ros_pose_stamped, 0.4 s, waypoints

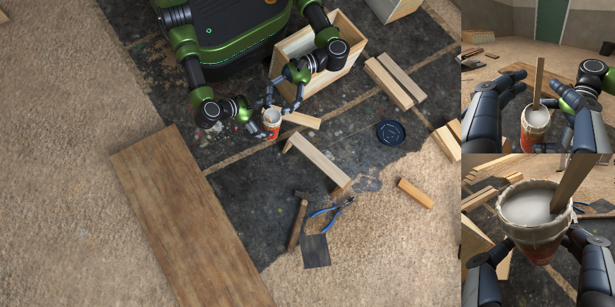R 553 -135 206, 64 58 -50, 67 -74 0, 56, tips 0 -37 144, 12 36 147, -12 38 146. L 558 -133 357, 43 -89 -14, -90 -43 1, 35, tips 0 26 145, 12 -25 147, -12 -26 147. Camera 847 -480 1233, -26 16 -95, 53 85 0
right_pose: {position: {x: 0.5525, y: -0.1351, z: 0.2055}, orientation: {x: -0.808, y: -0.310, z: -0.466, w: 0.181}}
right_gripper: {position: 0.0563}
right_thumb: {thumb_x: 0.0000, thumb_y: -0.0366, thumb_z: 0.1444}
right_index: {index_x: 0.0115, index_y: 0.0360, index_z: 0.1466}
right_middle: {middle_x: -0.0115, middle_y: 0.0377, middle_z: 0.1464}
left_pose: {position: {x: 0.5576, y: -0.1332, z: 0.3575}, orientation: {x: 0.640, y: -0.400, z: 0.554, w: 0.351}}
left_gripper: {position: 0.0350}
left_thumb: {thumb_x: 0.0000, thumb_y: 0.0265, thumb_z: 0.1451}
left_index: {index_x: 0.0115, index_y: -0.0255, index_z: 0.1469}
left_middle: {middle_x: -0.0115, middle_y: -0.0257, middle_z: 0.1468}

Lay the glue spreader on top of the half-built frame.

right_pose: {position: {x: 0.5524, y: -0.1354, z: 0.2065}, orientation: {x: -0.808, y: -0.310, z: -0.467, w: 0.181}}
right_gripper: {position: 0.0419}
right_thumb: {thumb_x: 0.0000, thumb_y: -0.0019, thumb_z: 0.1325}
right_index: {index_x: 0.0115, index_y: 0.0060, index_z: 0.1377}
right_middle: {middle_x: -0.0115, middle_y: 0.0077, middle_z: 0.1392}
left_pose: {position: {x: 0.5727, y: -0.1696, z: 0.3542}, orientation: {x: 0.636, y: -0.406, z: 0.556, w: 0.350}}
left_gripper: {position: 0.0353}
left_thumb: {thumb_x: 0.0000, thumb_y: 0.0274, thumb_z: 0.1451}
left_index: {index_x: 0.0115, index_y: -0.0259, index_z: 0.1468}
left_middle: {middle_x: -0.0115, middle_y: -0.0258, middle_z: 0.1468}
